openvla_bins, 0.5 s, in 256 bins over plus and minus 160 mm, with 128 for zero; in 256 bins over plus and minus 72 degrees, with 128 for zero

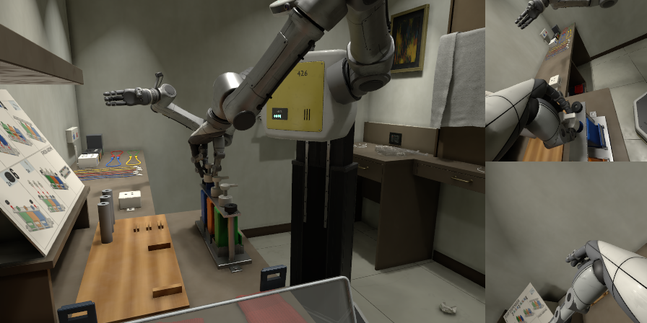R -445 -249 1188, -1 23 -97, -100 9 3, 104, tips 9 -10 133, 25 112 135, 7 113 135, -11 113 131. L -89 29 851, 1 98 20, 71 13 -69, 23, tips 15 -30 134, 26 -69 135, 6 -69 136, -11 -46 60. Base. Camera 361, -1 -98 -20

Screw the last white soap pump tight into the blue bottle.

128 128 128 128 128 128 255 128 128 128 128 128 128 128 128 128 128 128 128 128 134 129 128 128 128 20 128 128 128 128 127 128 128 128 128 128 128 128 128 128 128
